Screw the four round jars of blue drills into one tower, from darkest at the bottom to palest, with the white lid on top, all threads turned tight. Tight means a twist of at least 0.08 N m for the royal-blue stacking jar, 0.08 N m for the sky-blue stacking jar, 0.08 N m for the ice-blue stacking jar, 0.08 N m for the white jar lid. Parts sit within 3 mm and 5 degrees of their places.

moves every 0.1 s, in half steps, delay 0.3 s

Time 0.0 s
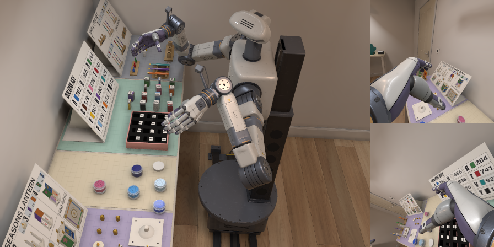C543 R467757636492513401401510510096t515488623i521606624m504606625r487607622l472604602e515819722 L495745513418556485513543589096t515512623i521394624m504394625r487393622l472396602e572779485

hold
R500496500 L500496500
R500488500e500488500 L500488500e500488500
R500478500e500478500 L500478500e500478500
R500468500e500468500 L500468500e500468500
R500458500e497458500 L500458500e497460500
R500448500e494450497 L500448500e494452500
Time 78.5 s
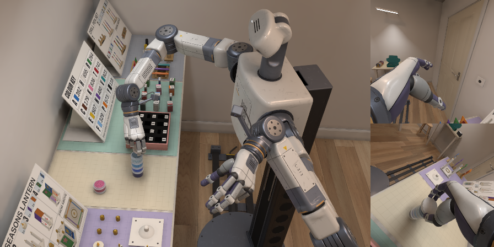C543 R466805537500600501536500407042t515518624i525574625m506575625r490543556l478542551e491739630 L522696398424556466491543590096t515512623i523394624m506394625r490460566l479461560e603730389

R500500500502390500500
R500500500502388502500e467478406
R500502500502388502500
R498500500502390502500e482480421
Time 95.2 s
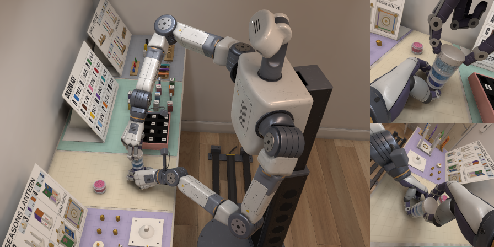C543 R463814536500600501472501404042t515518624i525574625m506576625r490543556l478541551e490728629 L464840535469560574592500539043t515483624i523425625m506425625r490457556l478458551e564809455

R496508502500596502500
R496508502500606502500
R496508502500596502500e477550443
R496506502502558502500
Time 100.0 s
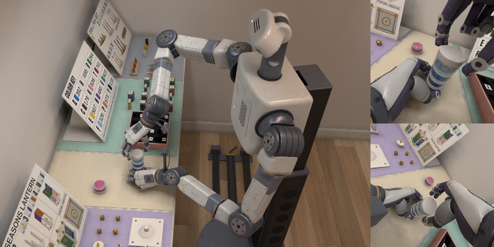C543 R463814537500600501413501451062t515508624i524585625m506585625r490541564l478539559e493745630 L464840535469560574592500539043t514483624i523425625m506425625r490457556l478458551e564808455

Rt500506500i499494500m500494500
R502502500t500512500i499488500m500488500
R504502496t500512500i500488500m500488500
R504502496500498500500t500511500i500488500m500488500
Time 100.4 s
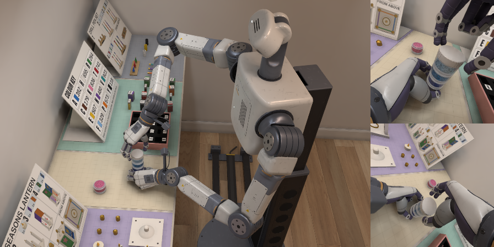C543 R463813537500600500419500441062t515509624i524585625m506585625r490540566l479539559e494743631 L464840535469560574592500539043t514483624i523425625m506425625r490457556l478458551e564808456

Rt501505499i500498499m500499499
Rt502519496i499493498m500494497r500500498l500500498
Rt503532491i498488497m500489495r500500497
Rt503533490i498484496m500486495l501500497
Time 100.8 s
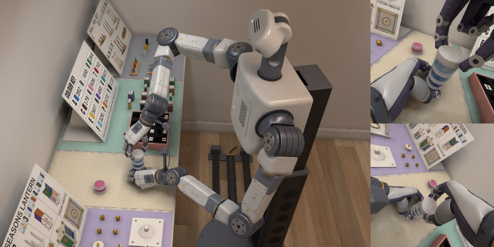C543 R464813536500600500420500440044t515515625i524574626m506574626r490540566l479539559e493743631 L464840535469560574592500539043t514483624i523426625m506425625r490457556l478458551e564808456

Rt503534490i498481496m499483495r500500497
Rr500500497l501500498
R500502500500504500500l500500498
R500504500500522500500r500500497l500500498
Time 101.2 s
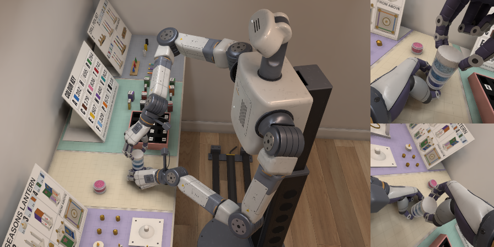C543 R464814536500600500420500440042t515519624i524576625m506575625r490540563l479539557e494743631 L464840535469560574592500539043t514483624i523425625m506425625r490457556l478458551e564808456

R500506500500538500500
R500506500500530500500r500501497l500501498
hold
hold
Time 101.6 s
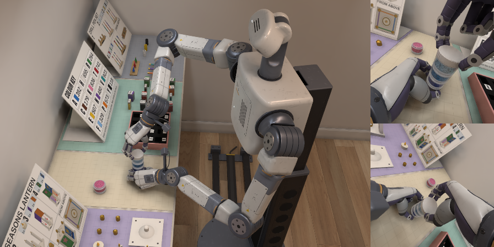C543 R464814536500600500416500446042t514518624i524575625m505574625r490540560l479540555e493744631 L464840535469560574592500539043t514483624i523425625m506425625r490457556l478458551e564808455

R500506500t508534490r499501499l500501498
R500506500500504500500
R500506500500522500500
R500506500500538500500r500501499e488518473
R500506498500530500500
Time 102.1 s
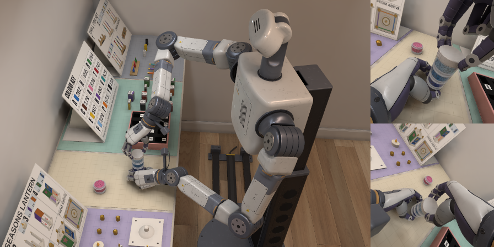C543 R464814536500600500410500457042t512518624i524574625m505575625r490541557l479541552e493747629 L464840535469560574592500539043t514483624i523425625m506425625r490457556l478458551e564808455

hold
Rt508534489r500501499
hold
R500506502500506500500
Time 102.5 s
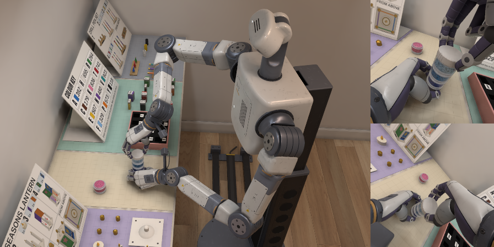C543 R464814536500600500404500473042t513518624i524574625m505574625r490542556l478541551e491749625 L464840535469560574592500539043t514483624i523425625m506425625r490457556l478458551e564808455

R500506500502522500500
R500506500500538500500
R500506498500532500500
hold
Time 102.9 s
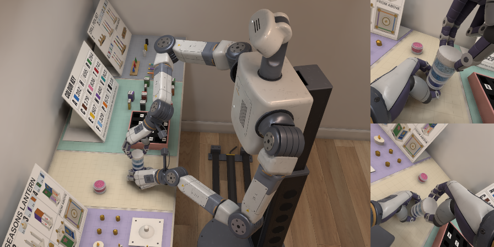C543 R464814536500600500403500475042t513518624i524574625m505574625r490543556l478541551e491749625 L464840535469560574592500539043t514483624i523425625m506425625r490457556l478458551e564808455

hold
hold
R500506500500522500500t508534490i497482496
R500506500500540500500e488516465
